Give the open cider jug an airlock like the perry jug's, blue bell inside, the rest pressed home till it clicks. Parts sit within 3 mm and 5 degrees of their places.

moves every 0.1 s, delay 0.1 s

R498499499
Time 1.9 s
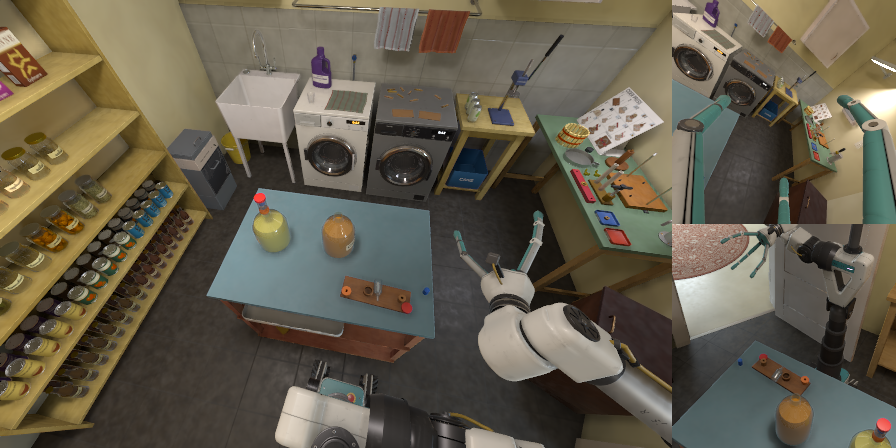C553 R599626332543532584590480462175t500404700i583548700m417548700e637616219

B500503500
B500511500
B500522500
B500534500
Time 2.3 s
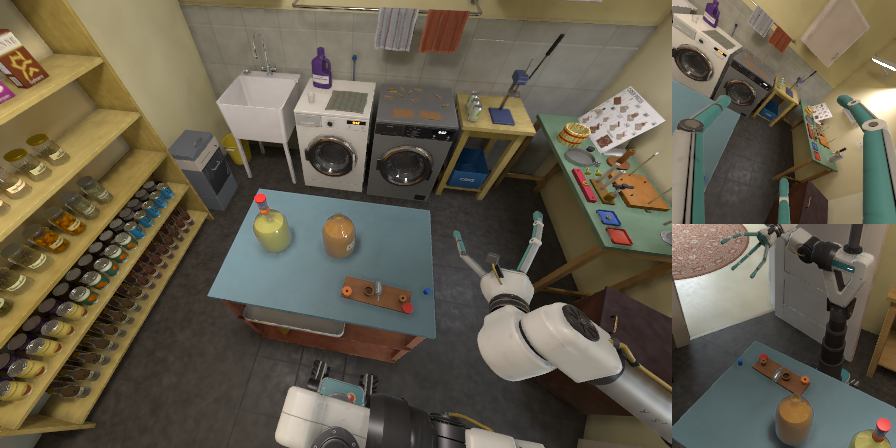C553 R597627332542533585590480462175t500404700i583548700m417548700e635616220

B500544500
B500552500
B500558500
B500562500
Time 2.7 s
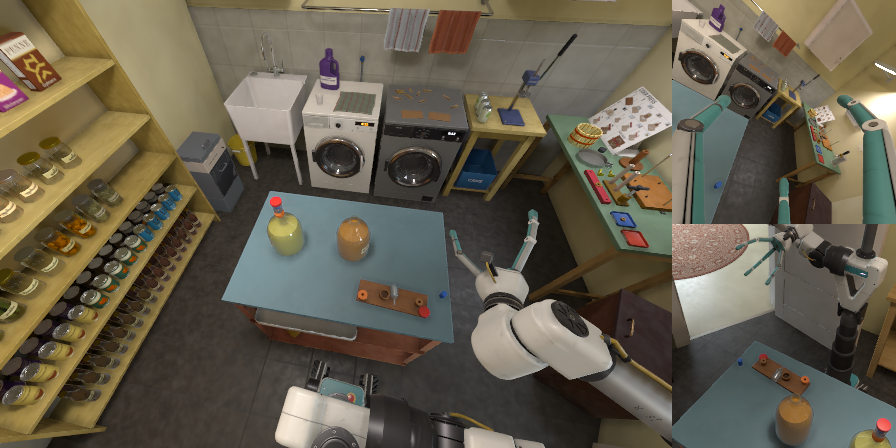C553 R595626333542532585590479462175t500404700i583548700m417548700e635612220

B500565500
B500566500
B500566500
B500563500
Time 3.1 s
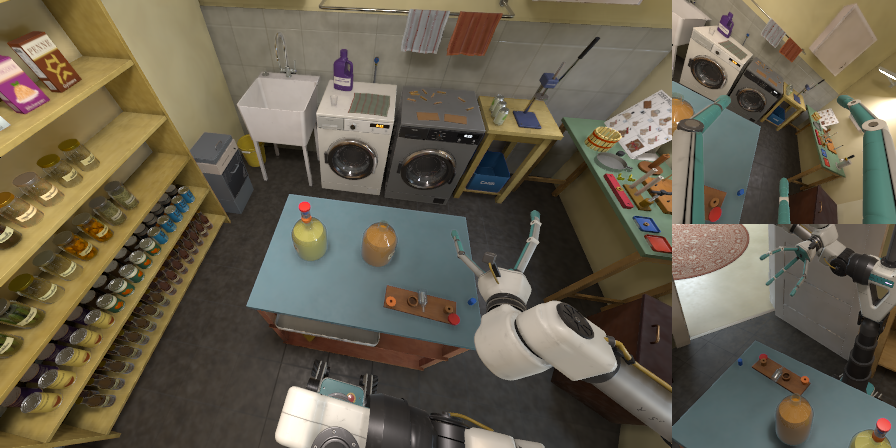C553 R597626332543532584590479462175t500404700i583548700m417548700e639614219

B500559500
B500553500
B500546500
B500537500
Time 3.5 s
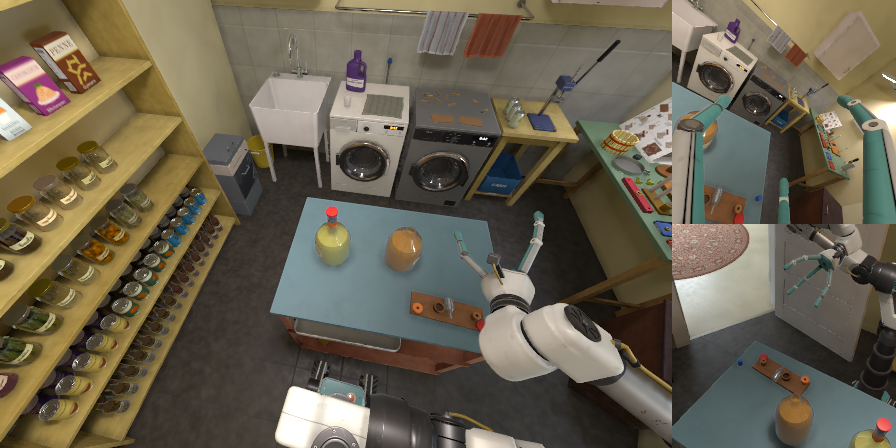C553 R600626332543532584590479462175t500404700i583548700m417548700e640618218

B500527500
B500516500
hold
hold
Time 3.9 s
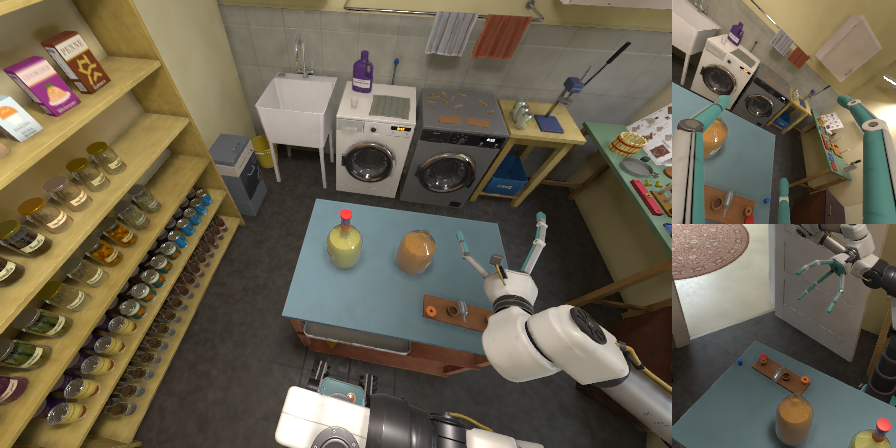C553 R601626331543532584590479462175t500404700i583548700m417548700e642619217

hold
hold
hold
hold
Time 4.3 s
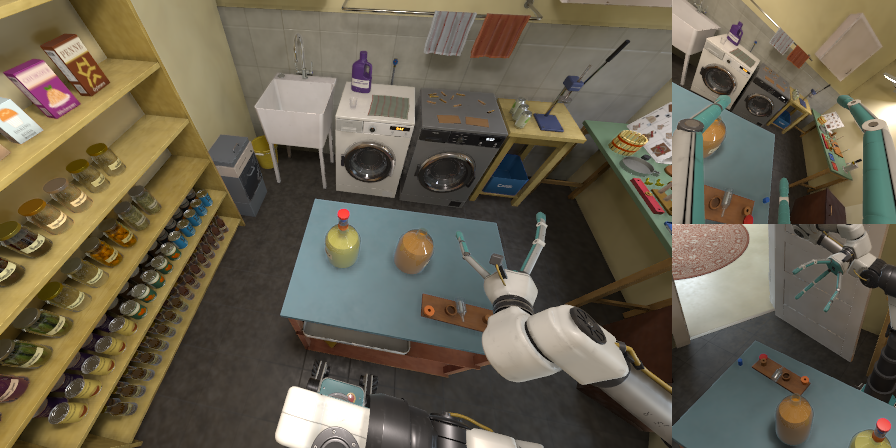C553 R600627332542533585590480462175t500404700i583548700m417548700e638619218

hold
R495498500
hold
hold
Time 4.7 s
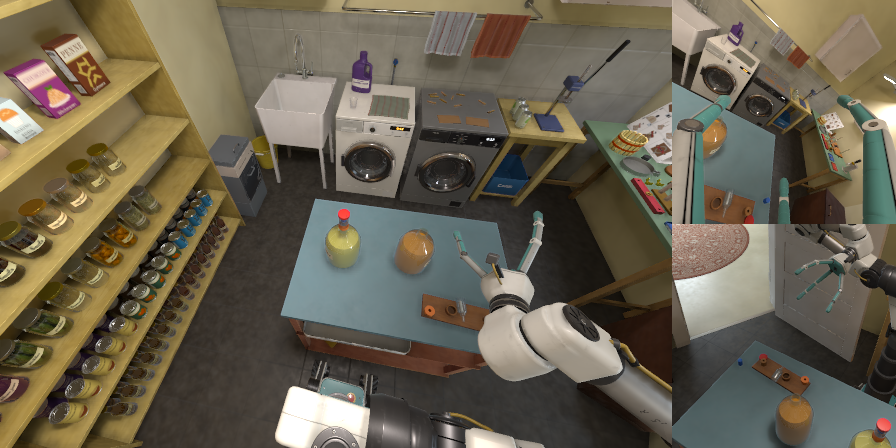C553 R599626332543532584590479462175t500404700i583548700m417548700e637616219

hold
hold
R499500499
R502501498500501501500
R505503498500503502500e503509494
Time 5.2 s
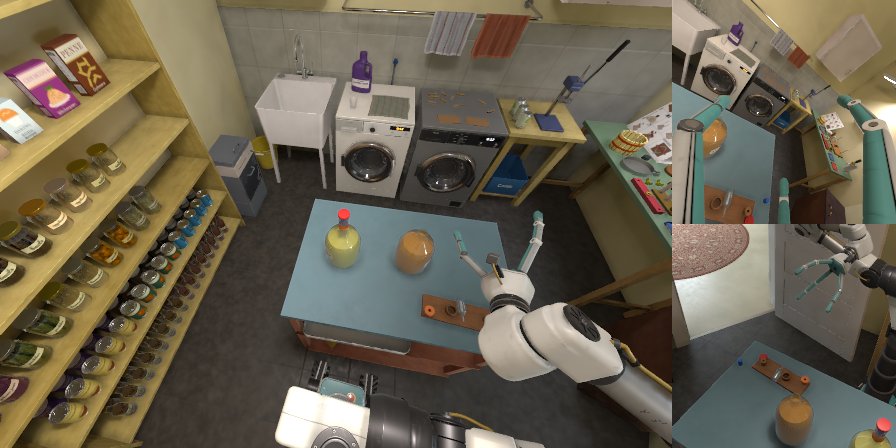C553 R599626332543532584590480462175t500404700i583548700m417548700e637617219

R508504497499504503500e502508492
R511506497499505504500e502510491
R513508496499505505500e503514490
R516511495499506507500e504517489
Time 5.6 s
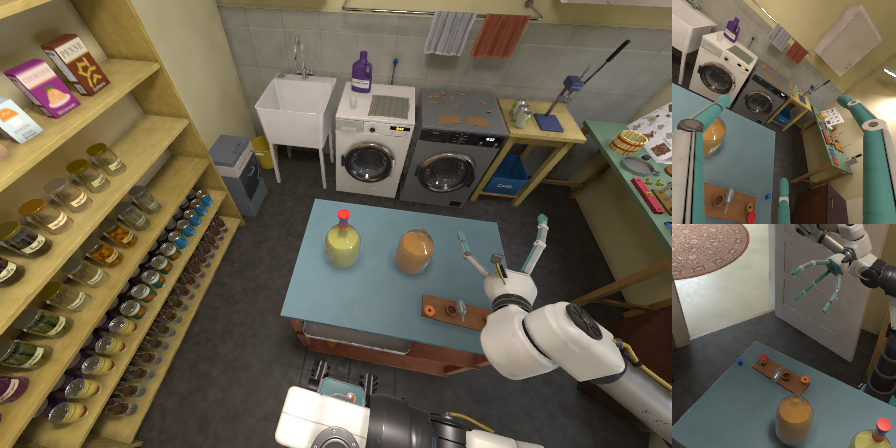C553 R602628331545534583589482459175t500404700i583548700m417548700e637617217

R519512494499507508500e503517488
R520514493499509508500e504516488
R521517493498509509500e503517489
R522519493498510510500e504518489
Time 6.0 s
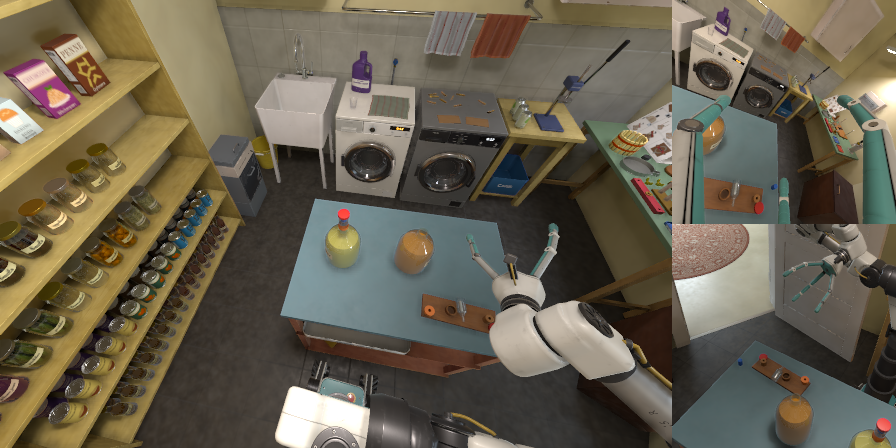C553 R609633329548539579587489452175t500404700i583548700m417548700e637620214

R523521492498510511500e504521488
R523524492498510512500e505524489
R522526491498510512500e505526490
R521528492498511513500e505525492
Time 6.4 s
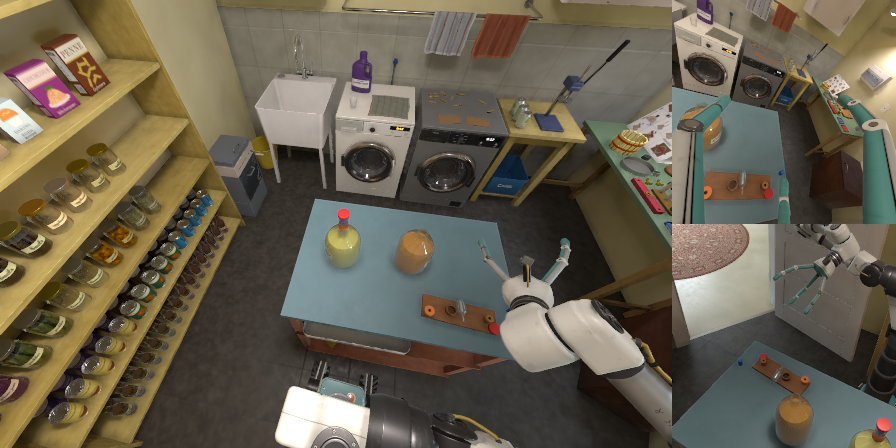C553 R617641326551547572582499443175t500404700i583548700m417548700e638624210

R519530492498511513500e505527494
R517532493498511514500e505527495
R514533494498510514500e505528496
R511534495498510514500e505527499
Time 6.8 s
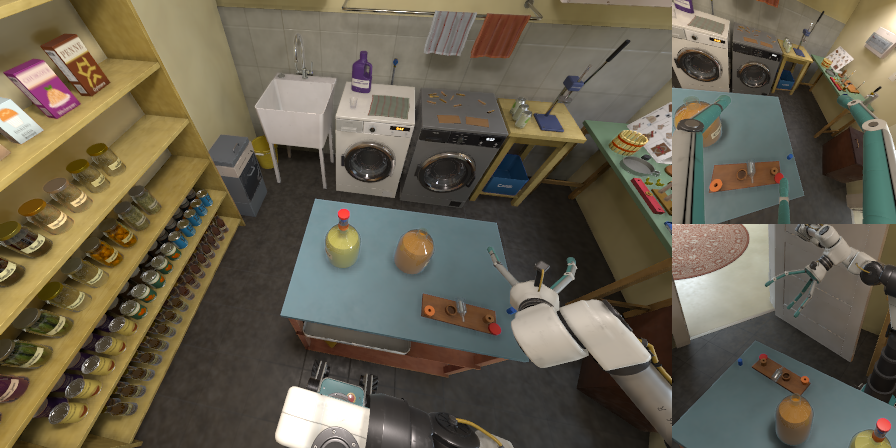C553 R625652323551557565574510433175t500404700i583548700m417548700e639630207

R509535496497510514500e504522498
R506535497497509513500e502518498
R504535498496509513500e502514497
R501534497496508512500e501511496
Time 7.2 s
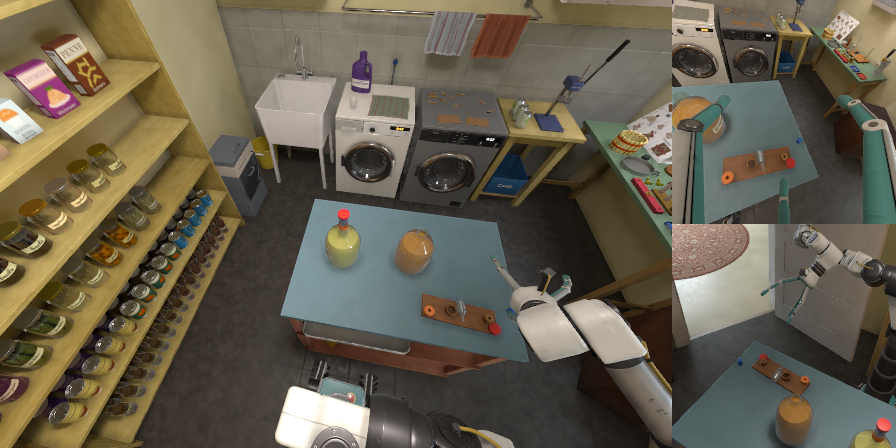C553 R629667321547567557562521424175t500404700i583548700m417548700e641641208

R500534498496508512500e501510497
R498533498496507511500e500508499
R497532499496507511500e501509500
R495530499496506510500e501508501
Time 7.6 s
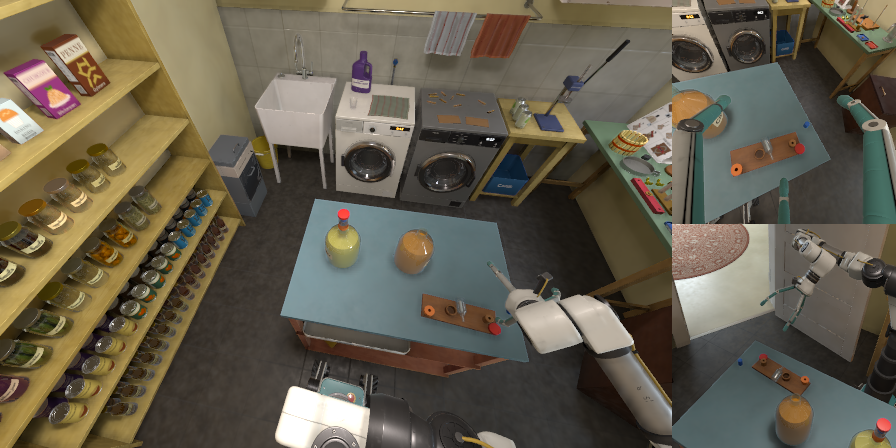C553 R629678320542575551553525419175t500404700i583548700m417548700e642645209

R495528499496506509500e502508501
R494526498496505507500e501506501
R494524498496505506500e501505502
R494522499496504506500e502504502
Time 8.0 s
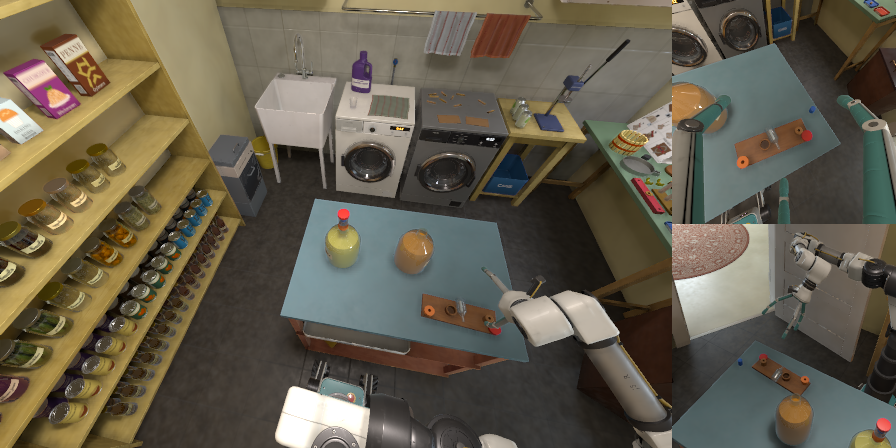C553 R628688319537582544544526414175t500404700i583548700m417548700e642648212

R494519499496504505500e502504502
R495517499497503505500e501503501
R495514498497503504500e501503500
R495512498497503503500e500502499
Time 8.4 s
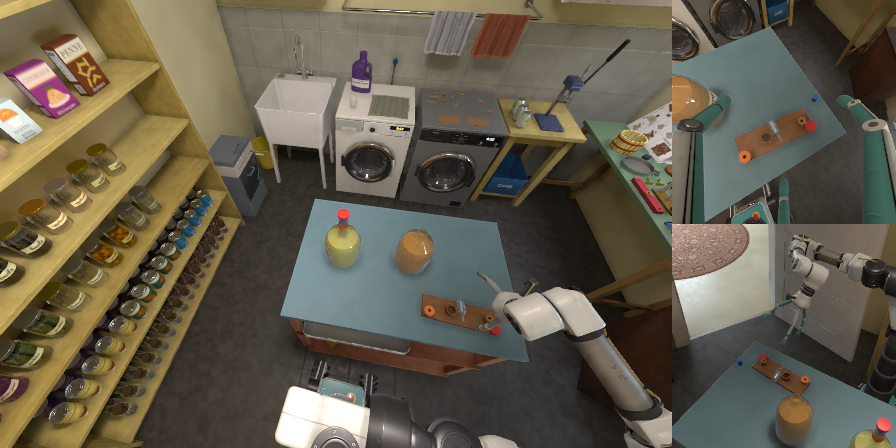C553 R626696319534586539538525411175t500404700i583548700m417548700e643649214

R496509498498502502500e500501500
R497507499498502501500e500501498
R497504499499501501500e499500497
R498502499e499500496
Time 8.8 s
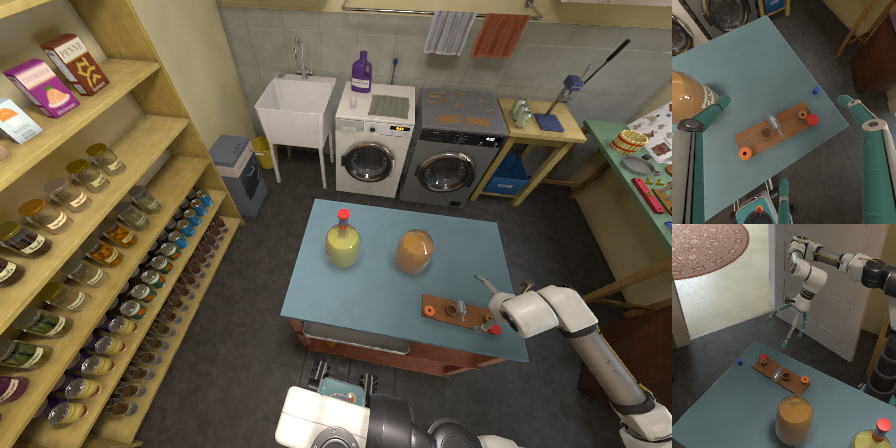C553 R625700318532588535535524409175t500404700i583548700m417548700e643650215

Re499500495
hold
R498499499
hold
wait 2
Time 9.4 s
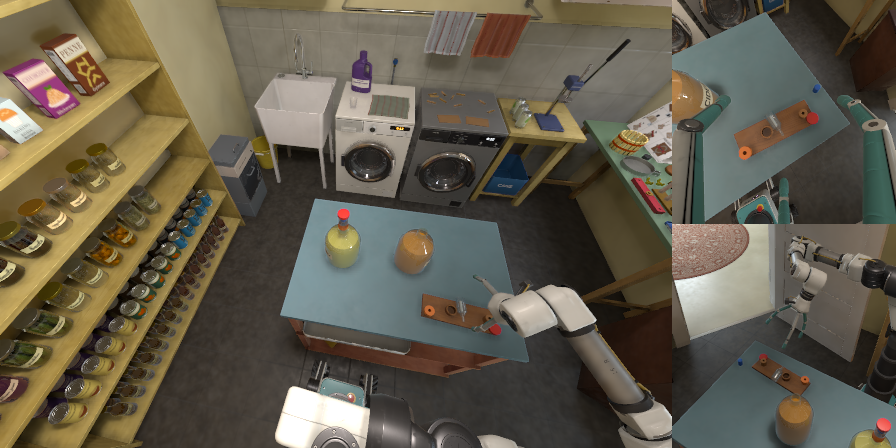C553 R625701318532588535535524409175t500404700i583548700m417548700e643650216

hold
hold
R497497499
R496497499
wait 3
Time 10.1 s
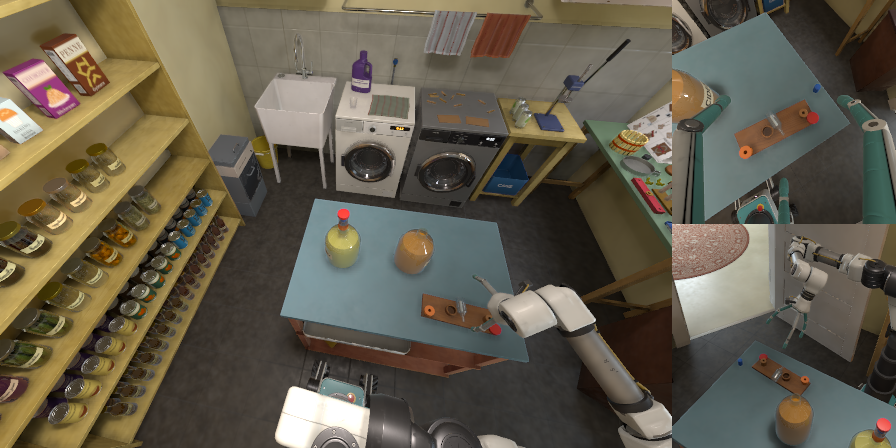C553 R624700318532588535535524409175t500404700i583548700m417548700e643650216

R496502500t500501500i499499500m501499500
R492506501499499501500t500507500i494497500m506497500
R485514503498497501500t500512500i490494500m510494500
R479521505497494502500t500511500i490495500m510495500
R471530508497492502500t500511500i491495500m509495500
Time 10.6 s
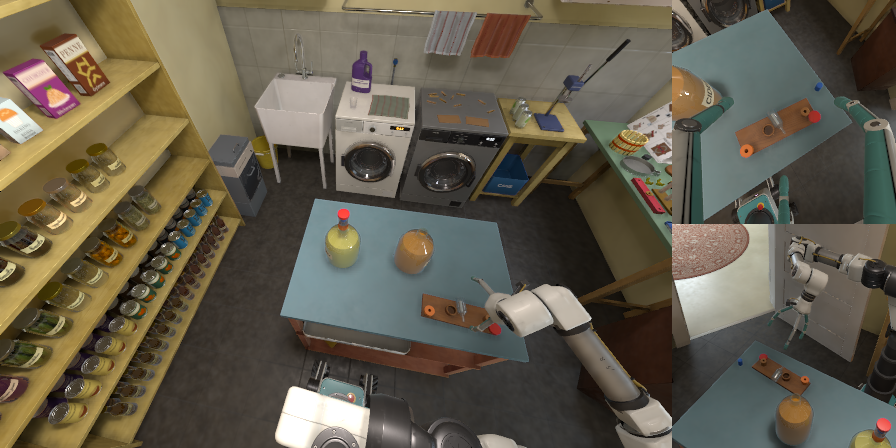C553 R623703318531589534535523409165t500411700i577544700m423544700e644650217

R465537509496491503500t500511500i490495500m509495500
R460542510496490503500t500511500i491494500m509494500
R458544511495489503500t500511500i491494500m509494500
R458544511495489503500t500511500i491494500m509494500
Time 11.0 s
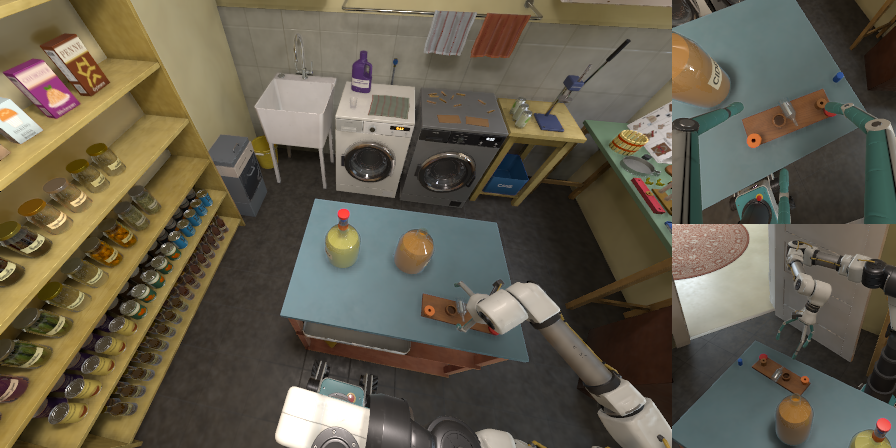C553 R612715321525591533544520412136t500426700i564537700m435538700e645653225

R459543511495489503500t500511500i490495500m510495500
R464538509496490503500t500511500i490495500m510495500
R470532508497492503500t500511500i490495500m510495500
R478523505498494502500t500511500i490494500m510494500
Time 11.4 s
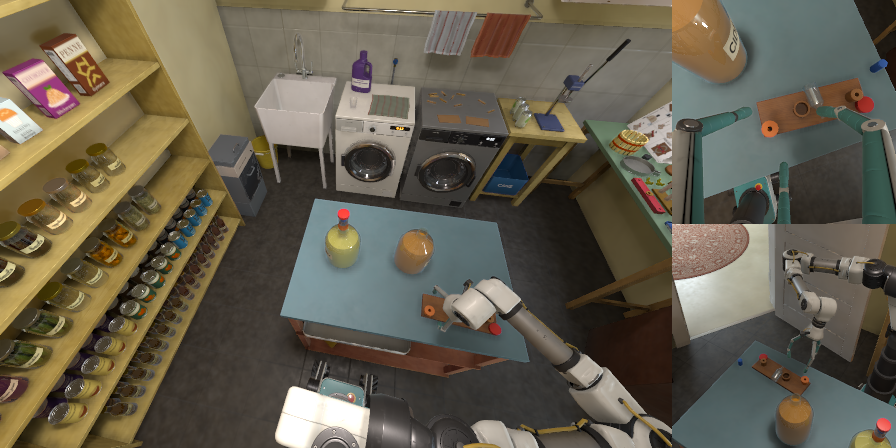C553 R598730325518594530554517417108t500440700i553531700m447531700e645659238

R484515503499496502500t500511500i490494500m510494500
R490507501t500512500i490494500m510494500
Rt500512500i490494500m510494500
Rt500501500i496498500m504497500
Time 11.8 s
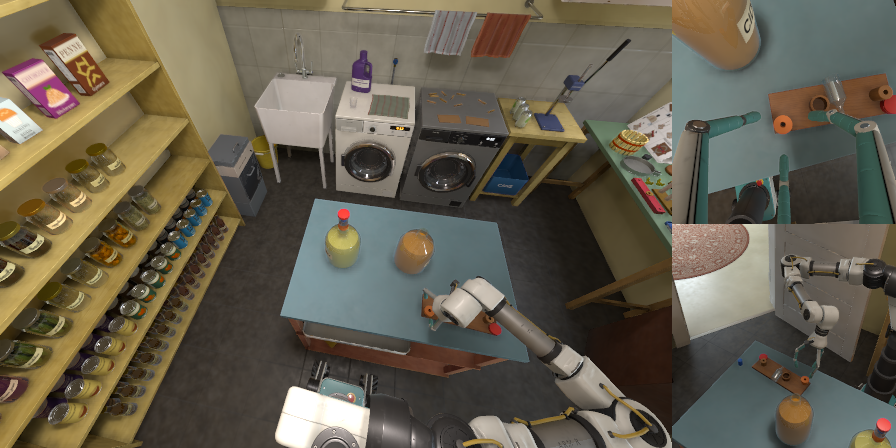C553 R592737326514595529558517420079t500455700i540523700m460523700e644662242

Rt500511498i485491497m515491497
Rt500503500i498499500m502499500
Rt500505499i494496499m506497499
Rt500499501i503502501m497502501
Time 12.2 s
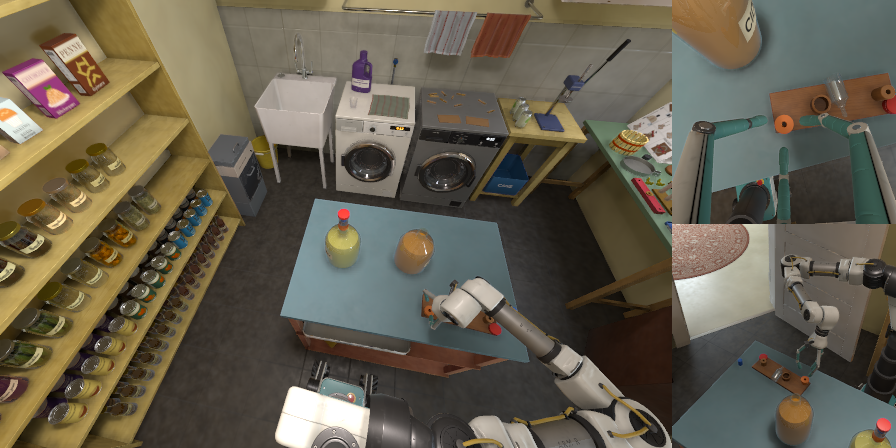C553 R592737327513595530558517420053t500466699i528516698m472516698e644662242

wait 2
R499501500498500500500
R500503501496500501500
R500506503493500503500
R501510505490500504500e499502510
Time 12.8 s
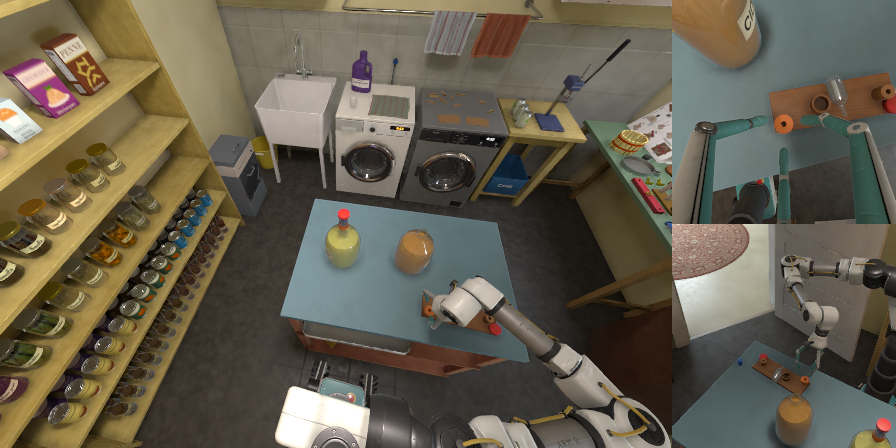C553 R592737327513595528558516420058t500465700i530518699m469518699e644662243

R502514507486500506500e497502518
R503517509484500507500e496506521
R502516509484500507500
R502516506486500506500
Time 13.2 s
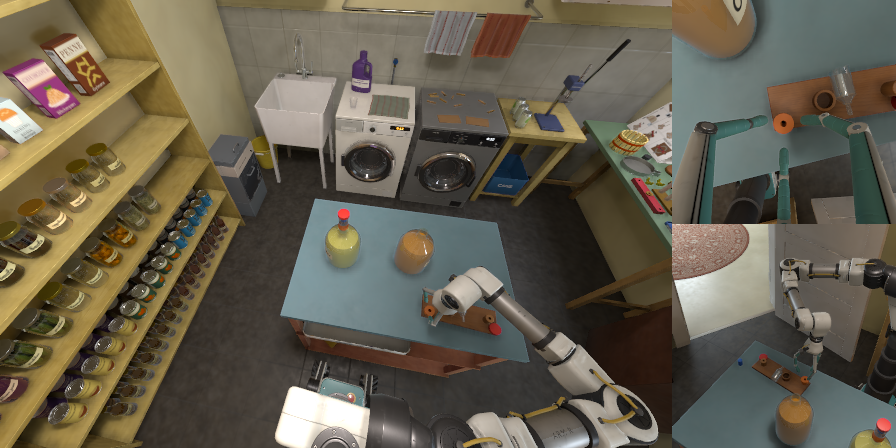C553 R593742328507599514557507418058t500465700i530518699m469518699e643664249

R501515504490500504500
R500515502
R499514500498500501500
R499512499
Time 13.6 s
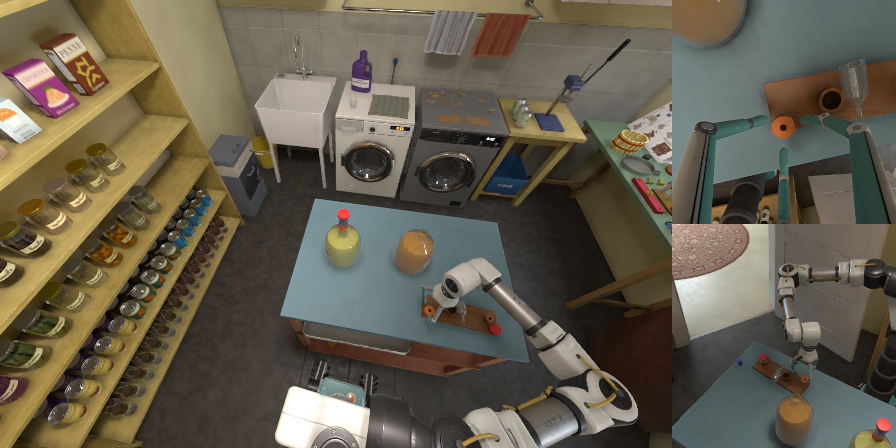C553 R593748329501600500557500418058t500465700i530518699m469518699e641667255

R499508499
hold
hold
hold
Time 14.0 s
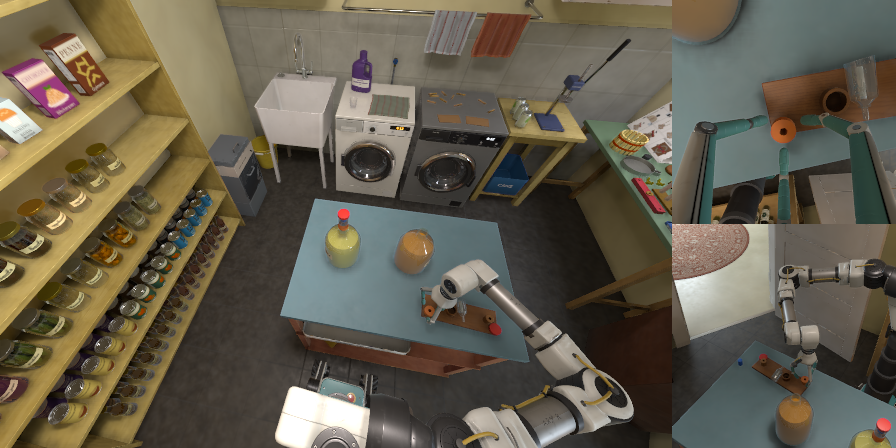C553 R593751329500600500557500418058t500465700i530518699m469518699e641668255

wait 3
R499499499t500506500i496497500m504498500
R499500499t500512500i491494500m509495500
Rt500511500i490494500m510494500
R498500499t500506500i496498500m504498500
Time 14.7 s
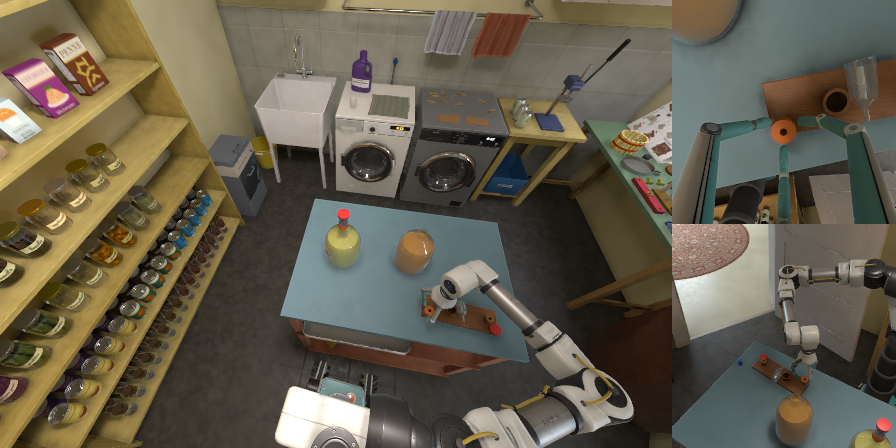C553 R593752329500600500557500418043t500474700i525514699m475514699e641668255

Rt500502500i497498500m504498500
Rt500509497i491495497m509494497
Rt500514496i484491495m516490495
R499498499t500515495i483491494m517489494
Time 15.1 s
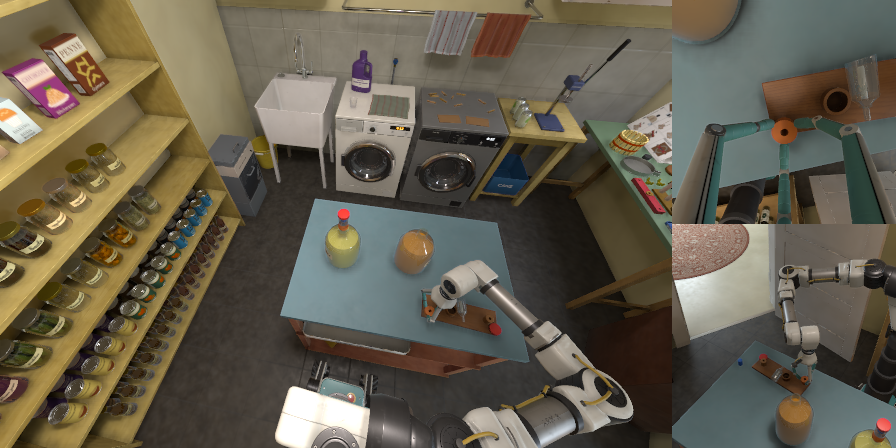C553 R593752329500600500557500418035t500478699i521512699m479513699e641668255

R499494499t500515495i481489493m519488493
R499487499m520487493
R499477500t500514496
R498468502502500500500
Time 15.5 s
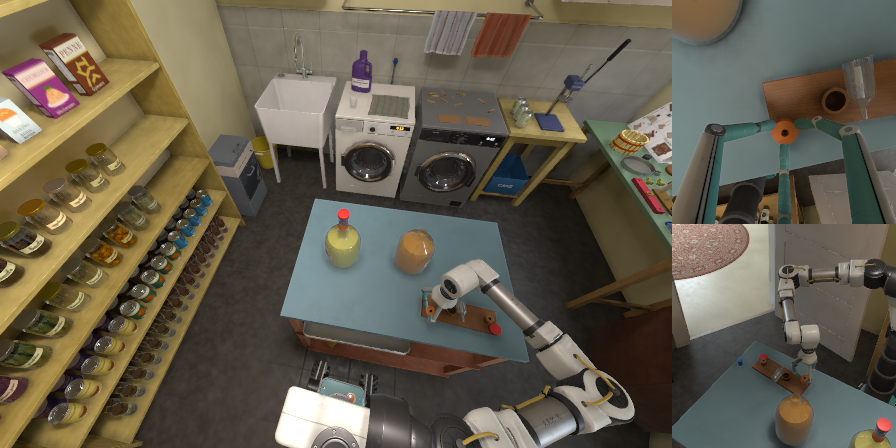C553 R593750329500600500557500418033t500479698i520512699m479513699e641668255

R497462506505499498500i481488493m521487492
R497458511510498496500
R496455517515498494500
R495453521519498493500
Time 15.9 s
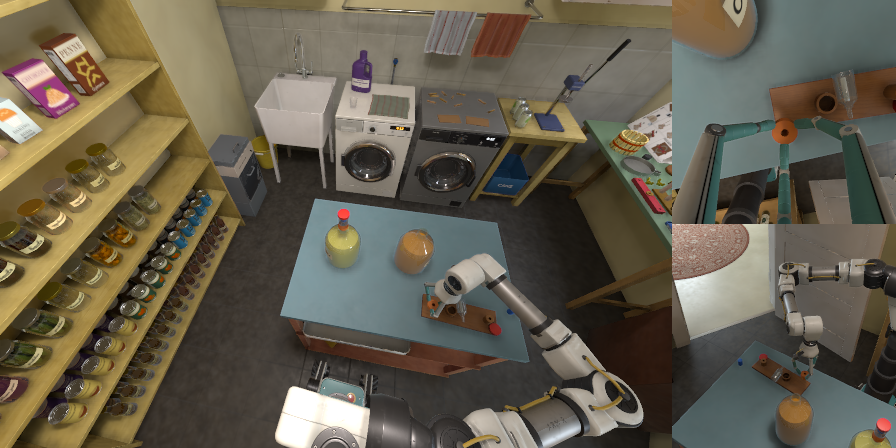C553 R593738332503600507558504419033t500479699i520512699m479513699e642664255

R494452523521497492500
R494452524521497491500
R495453524521497491500
R495453525522497492500e501486495
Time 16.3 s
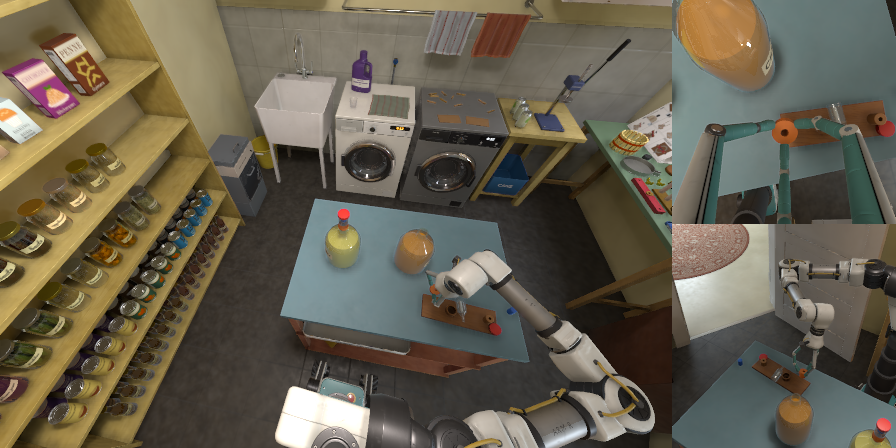C553 R592721342512594531562517423033t500479699i520512699m479513699e643660254

R495453525522497492500
R495452527522497492500
R494451531520497492500
R493451536516496493500
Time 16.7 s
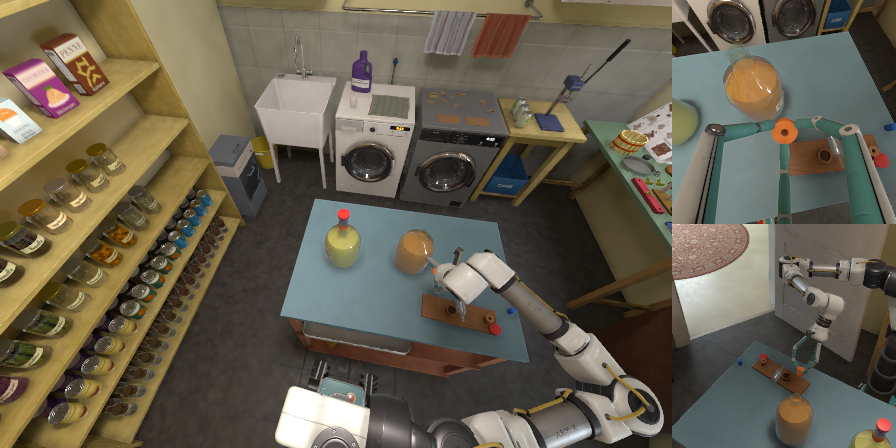C553 R592705352519582554566530431033t500479699i520512699m479513699e643656254

R492454542507495496500
R492460546498495499500
R493472543488496502500
R493484537482497504500t500515496i480489493m520486493
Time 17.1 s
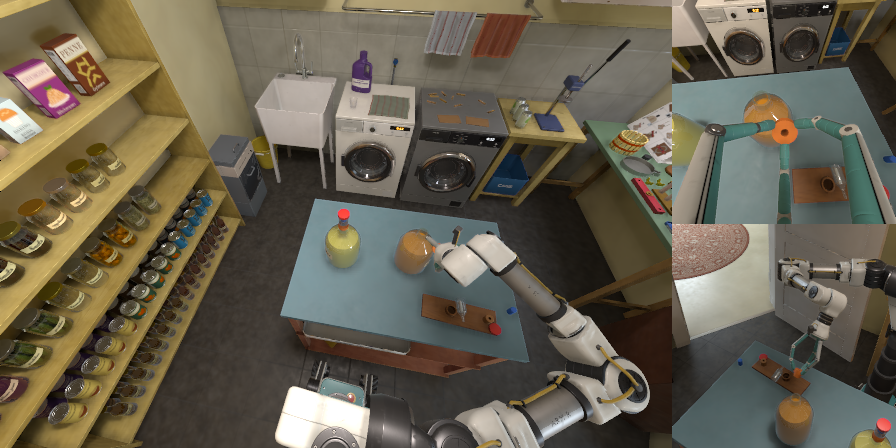C553 R590690367519578560571531437033t500479699i520512699m479513699e640653263

R494492530479498505500
R494497526479498506500e478490542
R495498525479498506500
R495499525479498506500
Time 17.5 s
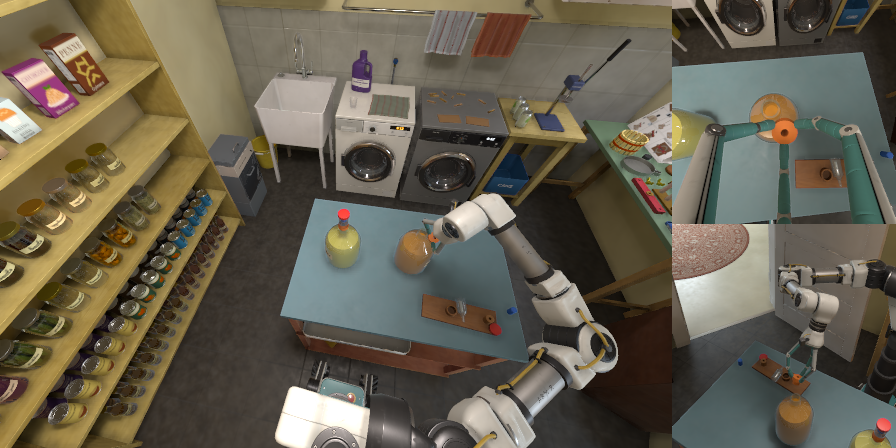C553 R588688376512591540571520433033t500479699i520512699m479512699e633649280

R495499525478498506500
R495501524479498506500i479488493m521486492
R495501521481498505500
R495500518484499504500t500516495i478488492m522486491e467488533
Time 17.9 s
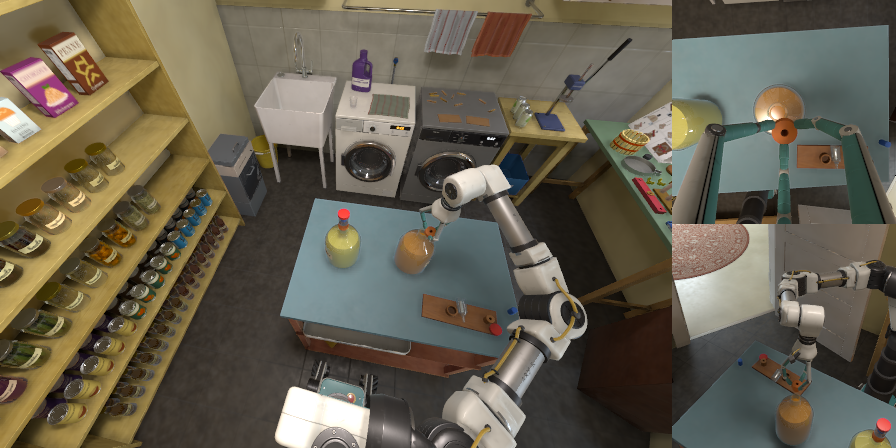C553 R587689383504599515572508431033t500479699i520512699m479512699e622646294

R496500513488499503500t500517495m523486491e474487524
R497498508492500502500e481488517
Ri478487492m524486491e491493508
R499499500t500518494i477487491
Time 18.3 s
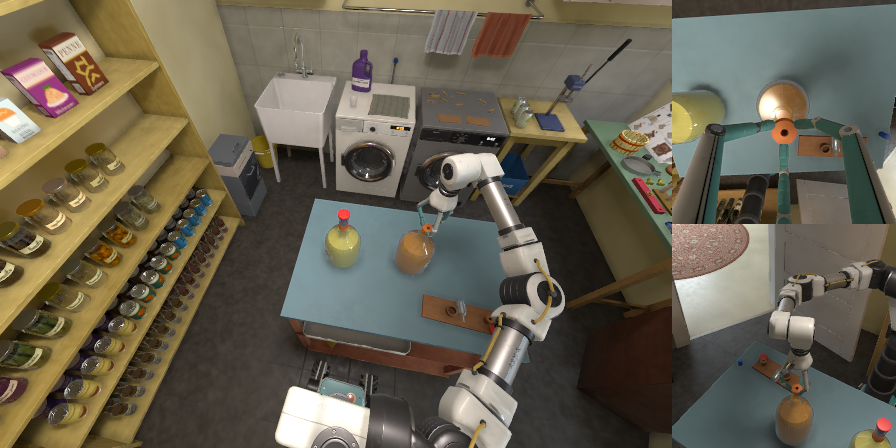C553 R586690386500600501573500431033t500479699i519512699m479512699e613642304

hold
Ri476486491m525485490
Rt500519494i475485490m526484489
Rm527483489
Ri474485490
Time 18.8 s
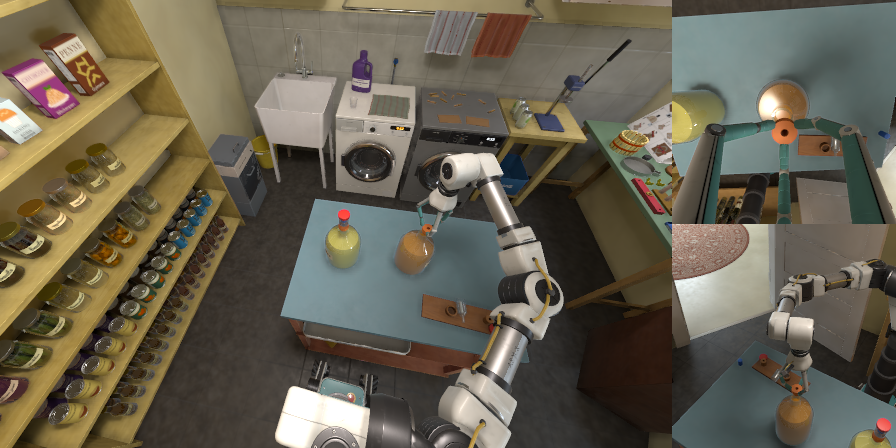C553 R586691387500600500572500431033t500479699i520512699m479512699e612642305

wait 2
R498499503
R498500506499500500500
R498504506
R498507504
R498510501
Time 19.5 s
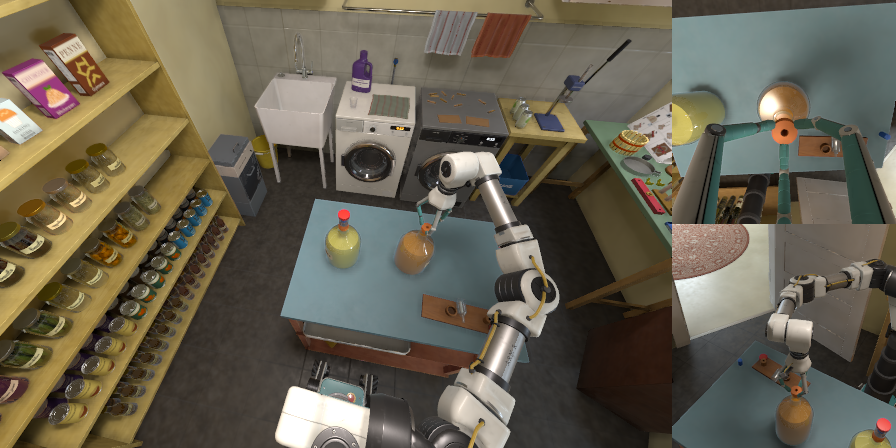C553 R586692388500600499572500431033t500479699i520512699m479512699e611642306

R498511499
R498512499
R498512499
R499511499
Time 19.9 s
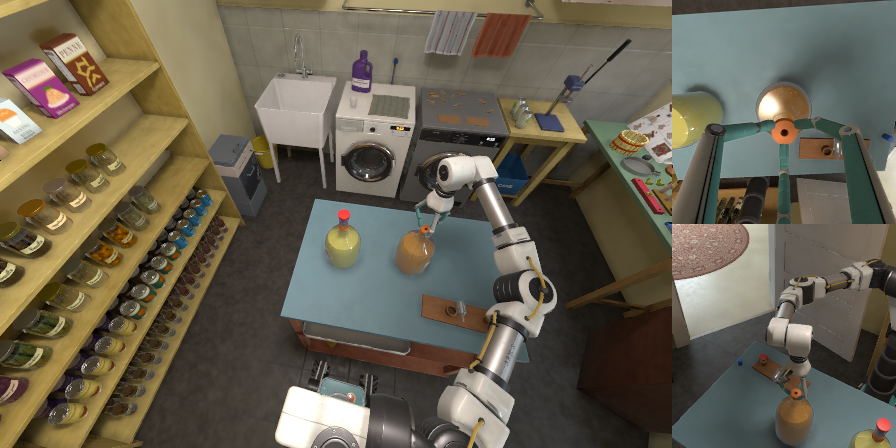C553 R586696389500600499572500431033t500479699i520512699m479512699e611644306

R499510498
R499509498
R499508498t500521493i473485489m529483488
R499510498t500522493i472484488
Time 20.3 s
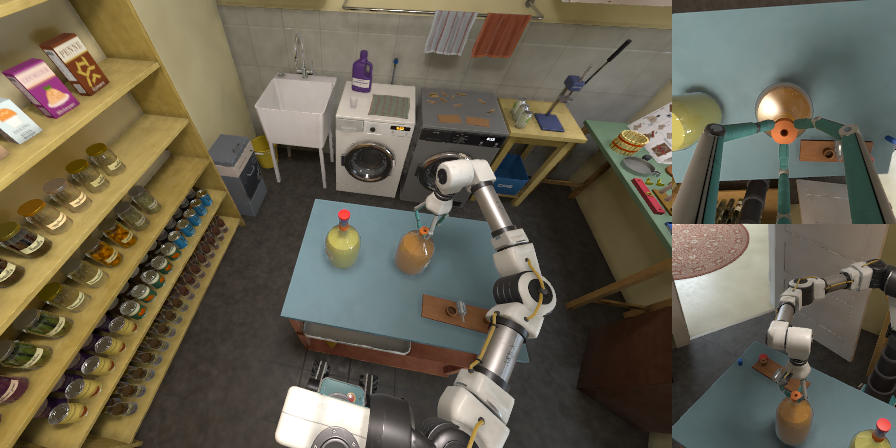C553 R586699389500600500572500431033t500478699i520511698m479512698e612646306

R499511499t500523492i470484487m530482487
Rt500525492i468483487m532481486
Rt500527491i467482486m533480485
Rt500529490i464480484m536478483
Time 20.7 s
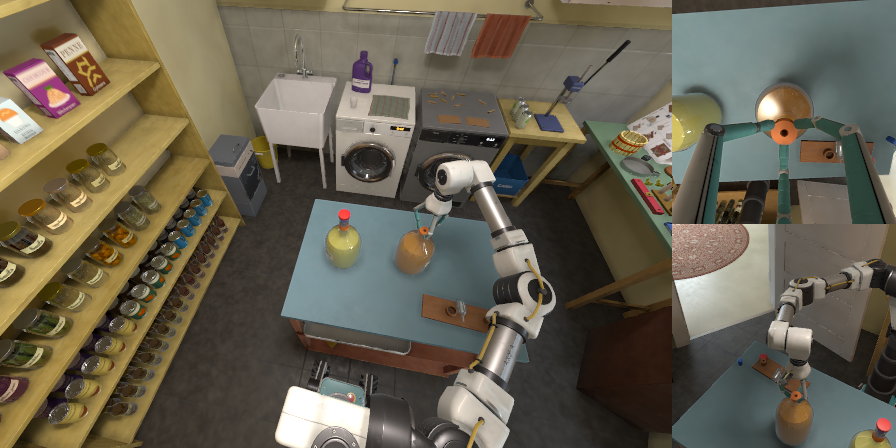C553 R586699390500600500572500431032t500478698i520511698m480512698e612646307

Rt500530489i464479484m536479484
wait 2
R499506498t500530489
R499503498
R499500499t500531488i463479483m537479483
R499497499
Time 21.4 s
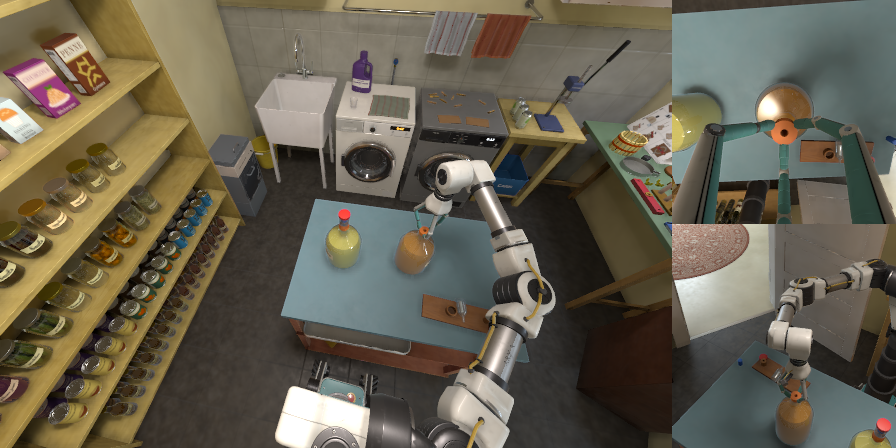C553 R586699390500600500572500431032t500479698i520511698m480512698e612646306

hold
R498497498
hold
hold
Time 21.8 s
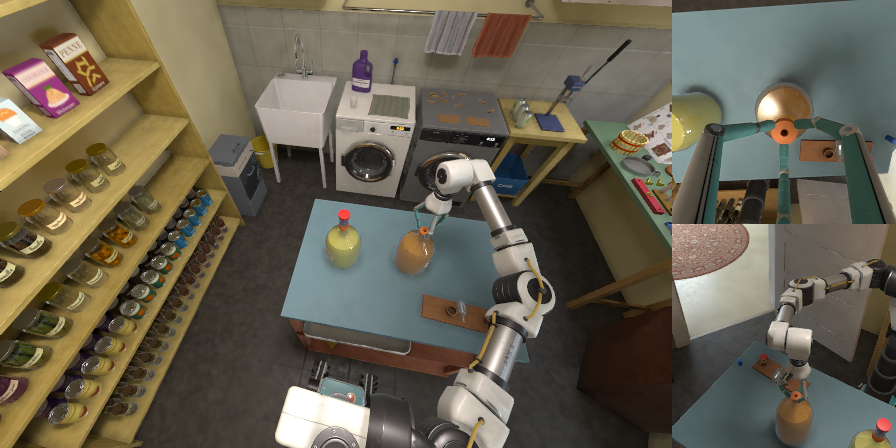C553 R586699389500600499572500431032t500479698i519511698m480512698e611646306

R499498498t500516495i481489493m520488493
R499499498t500501500i500500501m500500501
Rt500499500i501500500m499500500
Rt500499500i501501500m499501500
Rt500499499i501501499m499501499
R498498499t500499500i502502500m498501500
R498493499t500490500i507505500m492505500
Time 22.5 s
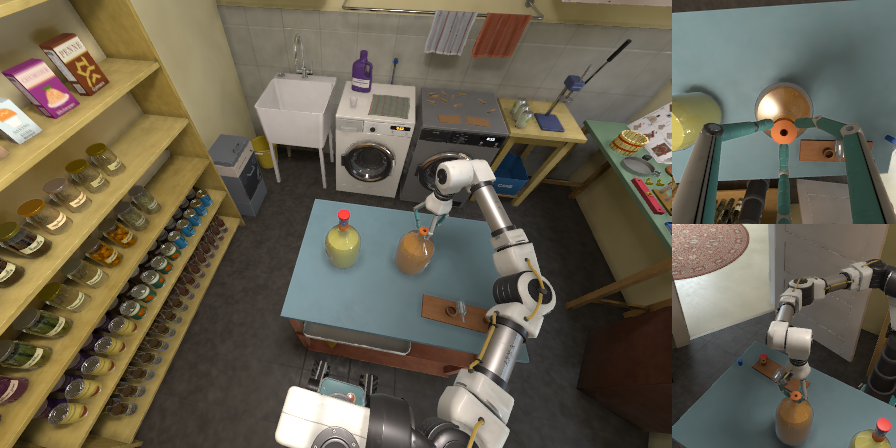C553 R586699389500600499572500431038t500476698i522512698m477513699e611646306

R498486499t500482501i512507501m487507501
R500478497502501500500t500485501i511506501m489506501
R503474494505503499500t500493501i507504501
R508479488510507499500i503502500
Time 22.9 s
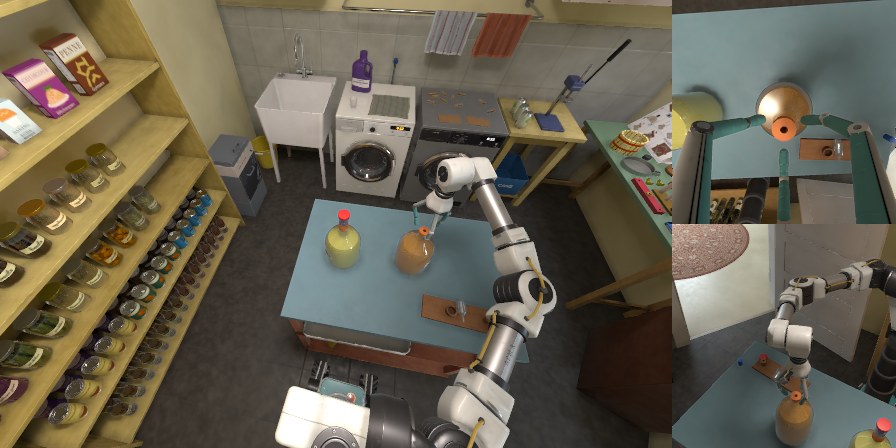C553 R586695389500600500572500431065t500459699i532519699m466519699e611644306

R512489482514511499500
R515497477517513500500
R516500476518514500500
R515500476519514500500
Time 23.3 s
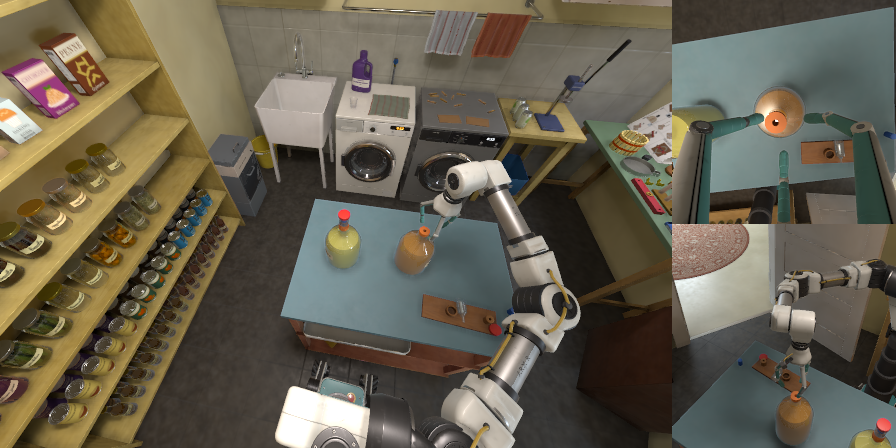C553 R590691385502599514565509424069t500459700i535521699m465520700e621644296

R514500476519514499500
R514501476518514499500
R514501476518515499500
R515501477518515500500
